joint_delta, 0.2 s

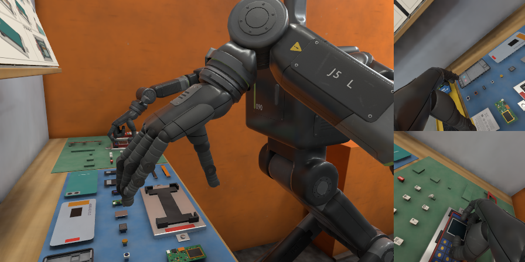R joints 84 84 -95 101 85 -37 19, 473 -425 20, -1 19 -98, 100 4 0, 21, tips 17 22 106, 17 72 108, 6 44 67, -10 42 60, -22 40 54. L joints 46 64 -17 127 62 -96 40, 432 318 166, 0 0 -100, -100 0 0, 96, tips 15 12 123, 21 -106 124, 4 -106 125, -13 -107 122, -28 -104 102. Torso joints 246. Base. Camera 503 635 316, -30 -93 -23, -95 30 3

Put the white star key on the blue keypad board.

R510506509538441475565489t501508500i501495500m500500508r500499507l500499506 B500500500
